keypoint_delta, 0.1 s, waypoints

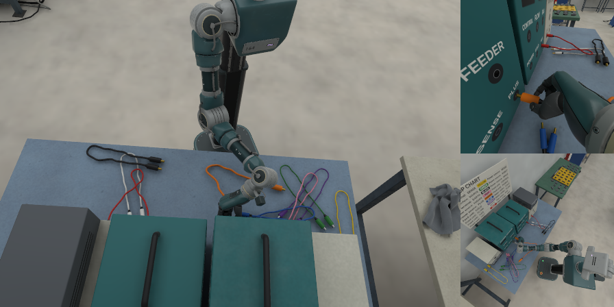R 74 1047 296, -3 82 -57, -100 0 7, 5, tips 16 33 124, 17 63 125, 7 45 62, -10 43 56, -22 42 51. Base. Camera 1108, 7 87 49, 100 -8 0

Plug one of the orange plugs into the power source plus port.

R500500497496500500507500499t505531486i505469485m500500500r500500500l501499501 B500500500
